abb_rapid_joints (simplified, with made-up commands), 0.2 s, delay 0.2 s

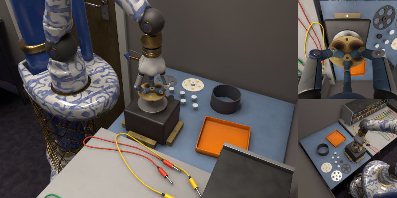R joints -30 8 -5 120 1 52 -56, 385 154 940, 0 0 -100, 17 99 0, 17, tips 0 -16 132, 14 8 132, -14 8 132. Torso joints 474. Base. Camera 921 -311 1516, -58 49 -65, 65 76 -1
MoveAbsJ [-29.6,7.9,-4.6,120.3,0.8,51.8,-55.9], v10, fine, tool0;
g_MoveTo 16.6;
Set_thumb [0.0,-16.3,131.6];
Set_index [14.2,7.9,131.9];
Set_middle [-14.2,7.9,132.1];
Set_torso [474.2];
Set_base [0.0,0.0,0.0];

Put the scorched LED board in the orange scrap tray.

MoveAbsJ [-29.7,10.1,-4.3,114.3,0.9,55.7,-55.6], v150, fine, tool0;
g_MoveTo 1.6;
Set_thumb [0.0,-12.9,129.7];
Set_index [8.1,4.9,128.5];
Set_middle [-8.3,5.2,128.4];
Set_base [0.0,0.1,0.0];
